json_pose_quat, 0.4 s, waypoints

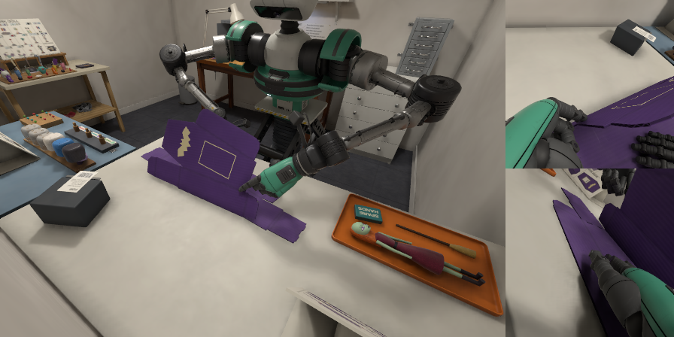R 411 -6 743, 18 19 -96, 67 69 27, 30, tips 55 104 74, 27 143 98, 4 153 102, -17 144 98, -39 121 88. L 500 185 875, -31 -71 -64, -95 20 24, 71, tips 16 12 123, 16 -105 124, 6 -43 74, -10 -40 66, -21 -39 59. Base. Camera 917 464 1272, -66 -47 -59, -60 80 3
{"right": {"position": [0.411, -0.006, 0.743], "rotation": [0.049, 0.371, 0.919, 0.125], "gripper": 0.030, "thumb": [0.055, 0.104, 0.074], "index": [0.027, 0.143, 0.098], "middle": [0.004, 0.153, 0.102], "ring": [-0.017, 0.144, 0.098], "little": [-0.039, 0.121, 0.088]}, "left": {"position": [0.500, 0.185, 0.875], "rotation": [0.389, 0.609, -0.669, 0.174], "gripper": 0.071, "thumb": [0.016, 0.012, 0.123], "index": [0.016, -0.105, 0.124], "middle": [0.006, -0.043, 0.074], "ring": [-0.010, -0.040, 0.066], "little": [-0.021, -0.039, 0.059]}, "base": [0.000, 0.000, 0.000]}

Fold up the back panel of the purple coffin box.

{"right": {"position": [0.410, -0.007, 0.736], "rotation": [0.037, 0.373, 0.921, 0.107], "gripper": 0.015, "index": [0.027, 0.142, 0.098], "middle": [0.004, 0.143, 0.112], "ring": [-0.018, 0.146, 0.094], "little": [-0.040, 0.123, 0.085]}, "left": {"position": [0.476, 0.190, 0.836], "rotation": [0.382, 0.533, -0.743, 0.134], "index": [0.015, -0.104, 0.125], "middle": [0.006, -0.044, 0.075], "ring": [-0.010, -0.040, 0.067]}}
